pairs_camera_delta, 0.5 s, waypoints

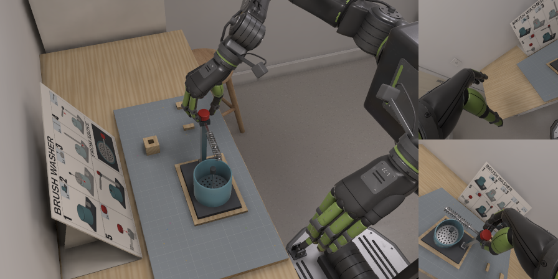R -14 -64 1067, -4 68 73, -91 28 -30, 23, tips 15 26 125, 24 64 125, 7 64 126, -10 40 66, -21 39 60. L 217 127 705, 0 67 75, 93 -28 25, 96, tips 15 12 123, 21 -106 124, 4 -106 125, -13 -107 122, -28 -104 102. Camera 1010, 0 -67 -75

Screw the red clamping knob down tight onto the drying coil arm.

R: position x=-1 y=-2 z=+2 rotation rx=+0.1 ry=+11.5 rz=+12.6 grip=-17 thumb thumb_x=+2 thumb_y=+17 thumb_z=-5 index index_x=-1 index_y=-7 index_z=-2 middle middle_x=-1 middle_y=-8 middle_z=-3 ring ring_x=+0 ring_y=+0 ring_z=-3 little little_x=+1 little_y=+0 little_z=-3 | L: position x=+0 y=+0 z=+0
